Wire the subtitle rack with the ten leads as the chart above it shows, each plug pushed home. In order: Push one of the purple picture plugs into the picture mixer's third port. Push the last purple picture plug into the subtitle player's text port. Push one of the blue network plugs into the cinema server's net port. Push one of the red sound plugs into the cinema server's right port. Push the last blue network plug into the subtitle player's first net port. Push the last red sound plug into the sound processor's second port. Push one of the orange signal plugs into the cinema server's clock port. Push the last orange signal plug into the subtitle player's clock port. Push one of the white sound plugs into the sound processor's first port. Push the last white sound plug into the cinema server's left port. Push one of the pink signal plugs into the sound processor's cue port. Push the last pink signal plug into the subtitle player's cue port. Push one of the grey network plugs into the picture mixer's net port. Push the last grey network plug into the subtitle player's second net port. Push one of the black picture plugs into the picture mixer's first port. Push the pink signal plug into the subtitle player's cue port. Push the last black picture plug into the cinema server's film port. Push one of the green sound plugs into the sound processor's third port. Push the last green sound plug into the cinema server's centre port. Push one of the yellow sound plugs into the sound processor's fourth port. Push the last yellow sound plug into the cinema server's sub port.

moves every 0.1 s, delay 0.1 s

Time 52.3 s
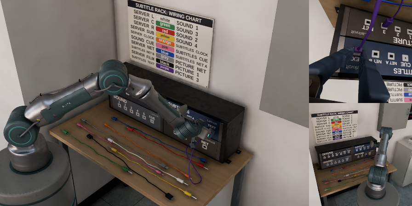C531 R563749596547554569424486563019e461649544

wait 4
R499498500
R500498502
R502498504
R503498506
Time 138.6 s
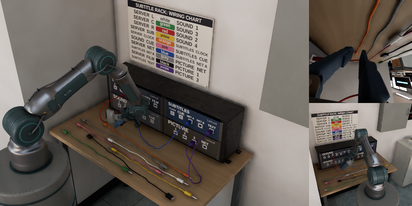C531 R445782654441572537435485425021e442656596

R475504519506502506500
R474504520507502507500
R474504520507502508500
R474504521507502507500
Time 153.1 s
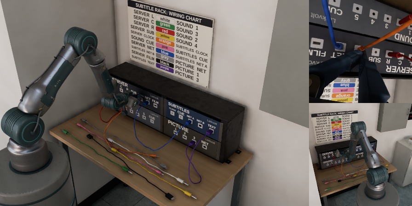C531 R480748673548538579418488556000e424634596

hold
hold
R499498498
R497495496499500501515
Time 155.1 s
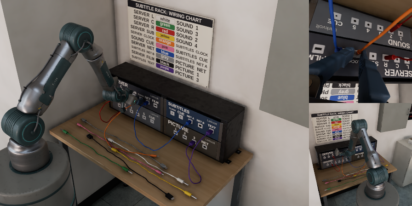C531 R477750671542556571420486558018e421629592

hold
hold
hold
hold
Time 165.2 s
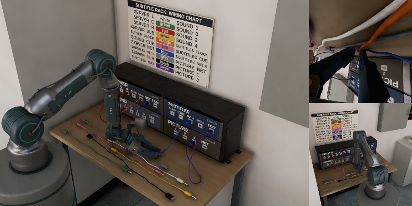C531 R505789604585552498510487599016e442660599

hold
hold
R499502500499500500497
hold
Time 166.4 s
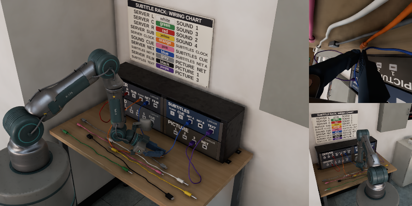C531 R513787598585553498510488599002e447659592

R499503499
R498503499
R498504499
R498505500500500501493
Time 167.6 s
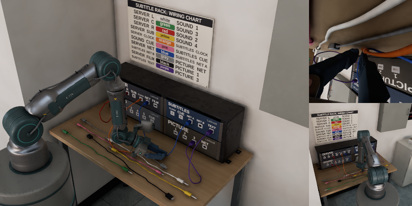C531 R514788597585552497511488599008e448660592

R494483502502509509500
R488473506503513512500
R483469508504514514500
R482473510505512513500
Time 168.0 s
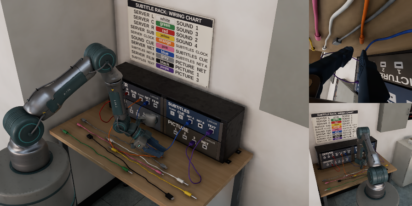C531 R510780599575565487528487595021e440646591

R486480508504509510500
R492489505502506506500
hold
hold
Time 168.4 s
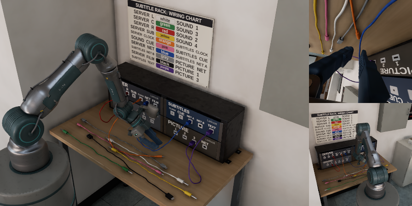C531 R507775601567572483538487592021e435639590

hold
hold
hold
R498499499
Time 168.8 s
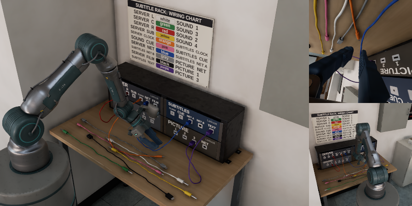C531 R507775601567572483538487592021e435639590

R498499498
hold
hold
hold
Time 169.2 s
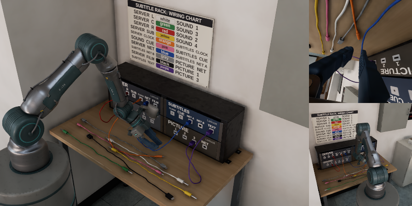C531 R506775601567572483538487592021e435639590

hold
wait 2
R499500494499495497500
R499502488498491494500
R499506486497488491500
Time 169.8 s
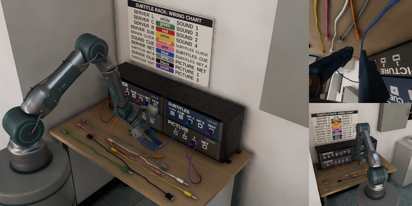C531 R506775600570570485534487593021e437640589

R499510488497488490500
R499515492498487490500
R499516495498487490500
R499515498499489491500
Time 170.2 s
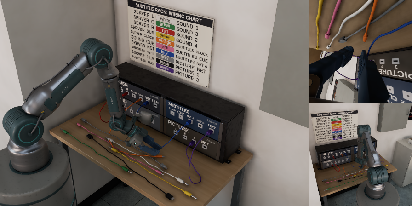C531 R506780596580560496515487598021e443648589

R499512501500491492500
R499508508500494495500
R499505514
R499507513
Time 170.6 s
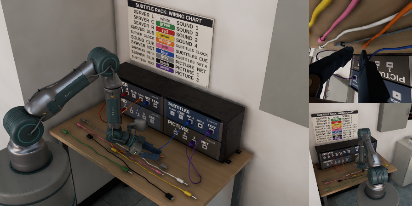C531 R507785597585553505503487599021e446656592

R499511506
R499510499
R500505499
hold
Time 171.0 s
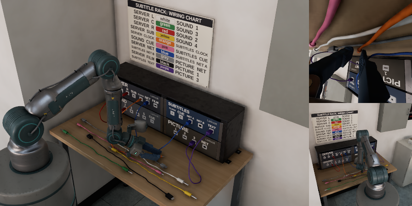C531 R507789600585553505503487599020e446660594

hold
R499501499501500500489
hold
hold
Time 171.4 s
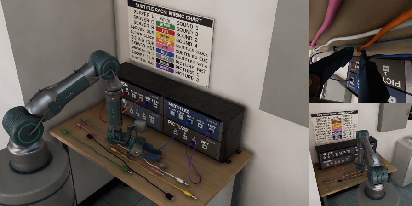C531 R507789600585553505503487599011e446660594

R499500499500500500497
hold
hold
R499492499
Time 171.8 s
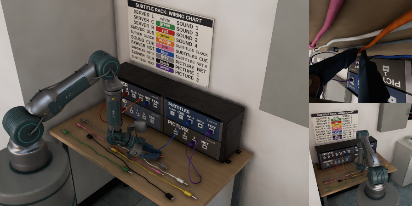C531 R507789600585553505503487599010e446660594

R499486499
R499483500
R498488499
R499493500
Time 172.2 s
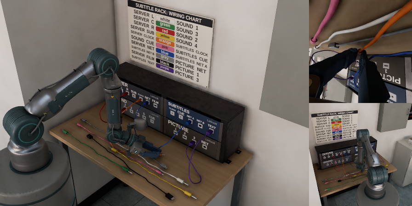C531 R507785600585553505503487599010e445655592

R499497499
hold
hold
R498488500500494500500
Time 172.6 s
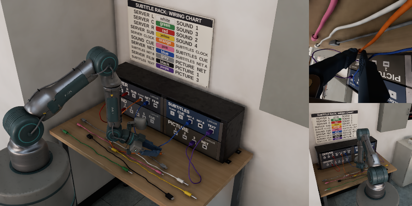C531 R507784600585553505503487599010e445655592

R495477499500488500500
R490466494500484500500
R485461492500482500500
R482457494500481500500
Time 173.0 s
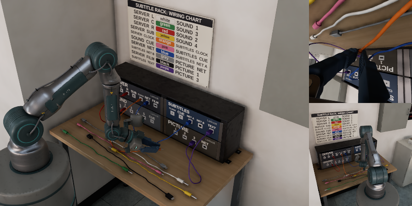C531 R503773598582553521483487598010e445643582

R483457499501481500500
R490459511501481500500
R499463523500481500500
R509469533500481500500
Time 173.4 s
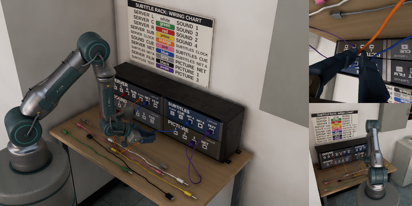C531 R499757602574553542459486590010e439629569

R516476538500481500500
R521482540500481500500
R522486540500481500500
R523490539501481500500
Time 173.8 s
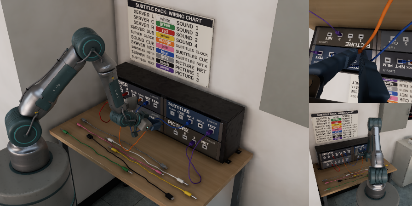C531 R507750618561553559437487577010e438626566

R523493538501481500500
R520497531500484500500
R515498523500487500500
R507499512500492500500
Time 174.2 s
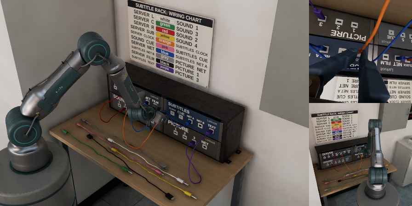C531 R515749631546553571422486561010e443631566

R502498504
hold
hold
hold
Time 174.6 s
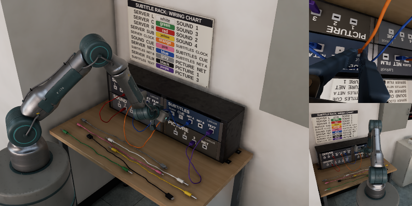C531 R516749632544553572420486558010e444632566

hold
hold
R499499500
R500500501
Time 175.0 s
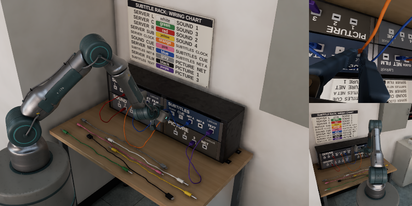C531 R516749632544553572420486558010e444632566

R502500502
R503499503
R502498504
R502498504
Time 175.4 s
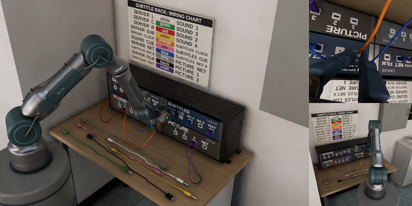C531 R518750633544553572420486558010e444633567

R502498504
R503498504
R502498504
hold
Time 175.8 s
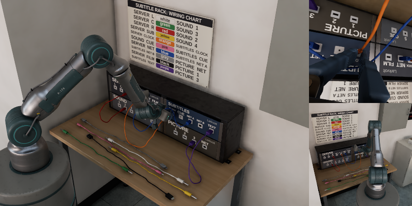C531 R519750634543554572420486558010e444633567

hold
hold
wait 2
R501498502
R502498504
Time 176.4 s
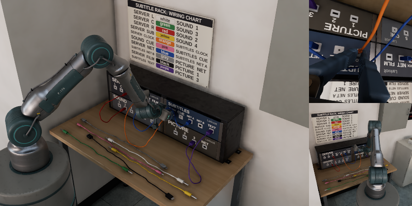C531 R519749635543554572420486558010e445634568

R503497506
R504497507
hold
hold
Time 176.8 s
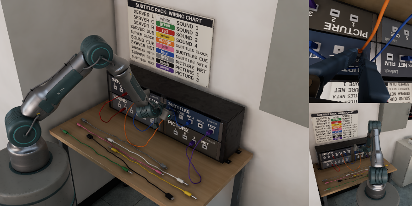C531 R520749636543554572420486559010e445634568

hold
hold
R501498503
R501497503503500497500
R501497504508500493500
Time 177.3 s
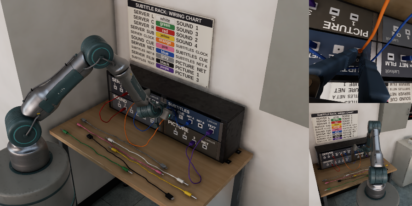C531 R520749636544554572420486559010e445634568

R502496503510500492500
hold
hold
hold
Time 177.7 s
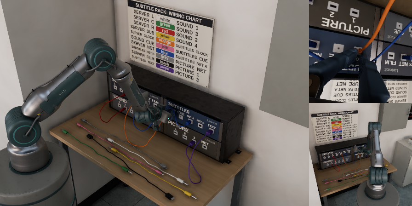C531 R520749636547544576419487557009e447637568

hold
R499498501501500499507
R497499500501500499512
R497499499
hold
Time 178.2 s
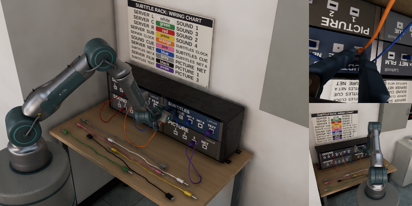C531 R520749637547543577419487557021e447637568

hold
R497497498
R489494491
R480490481
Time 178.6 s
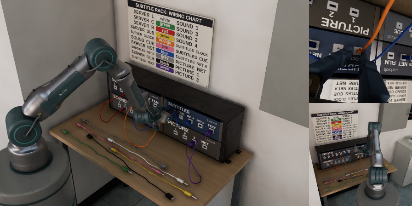C531 R519749636547543577419487557021e446636568

R471486468499500500500
R466484460498499501500
R462484456493498505500
R461484456487498509500
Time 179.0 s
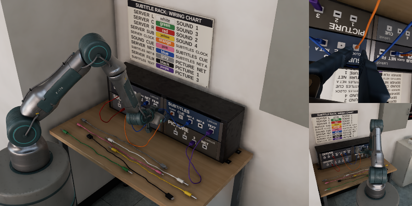C531 R508743623547545576419487557021e440625559

R461482456484498511500
R463482458484498511500
R477485462489504508500
R491490469495512504503
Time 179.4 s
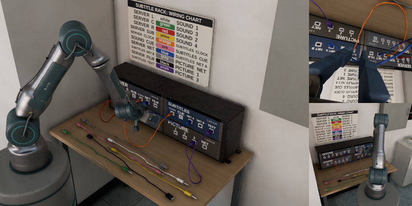C531 R493737606537565566420487558021e423610550

R504499473499517502500
R511506475499519502500
R515510476499519502500
R516512477499520501500
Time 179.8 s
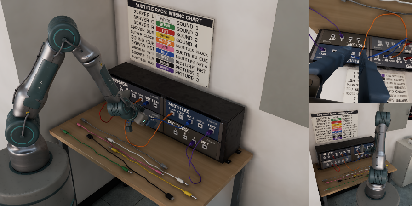C531 R496737595549568554436486575024e421609548

R516513478499520500500
R517513479499520500500
R517513479500520501500
R517513479500520501500
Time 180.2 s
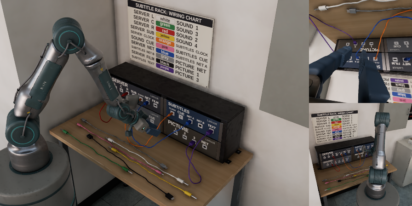C531 R503743586561569539459486590024e426612551

R517514480500520501500
R517515481499520501500
R517515481499520500500
R517515480500520500500
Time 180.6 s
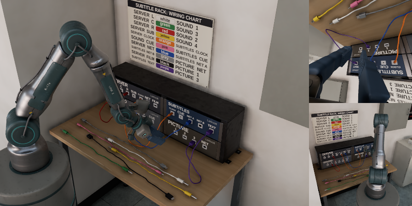C531 R510749578568570520485486598024e431617554

R516515480500520500500
R516515481500520501500
R516515482500520501500
R516516482500520501500
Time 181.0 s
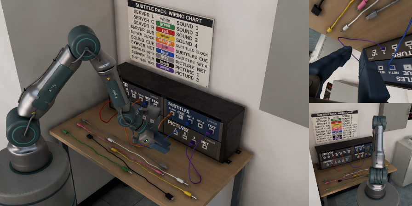C531 R517756570570571501513486598024e437623558

R515517482500520500500
R515517482500519500500
R514517483500519500500
R513518483501520501500
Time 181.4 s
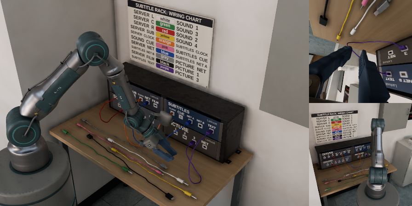C531 R523763564568572485536486592024e443629561

R511520485501520501500
R509521487500519500500
R505518492500516500500
R501514496500513500500
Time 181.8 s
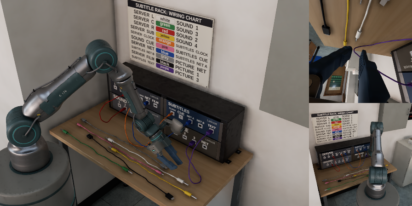C531 R529772557559573466562486577024e451640565

R499506498500508500500
hold
R499498499
hold
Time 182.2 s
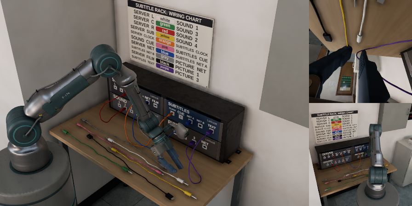C531 R529775557555573460569486571024e452643567

hold
hold
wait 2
R503509497495499494500
R506520496490498488500
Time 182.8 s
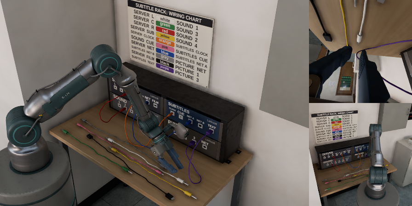C531 R530776556557571459569486571024e453644568

R505526498488497486500
R503521500489497487500
R500518499493498491500
R499517499
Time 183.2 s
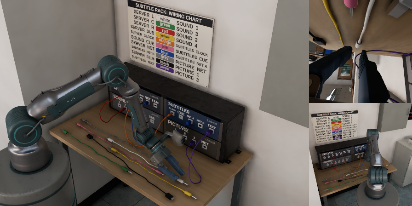C531 R531786556569555452564485576024e458660574

R499511500
R498506500
hold
hold
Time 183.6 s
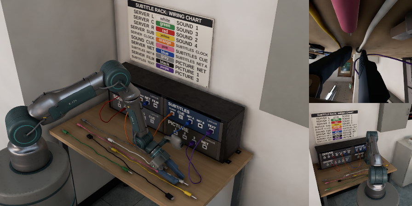C531 R531789556570553452563485576024e459663575

R499502500501500501485
hold
R498502500501500500500
hold
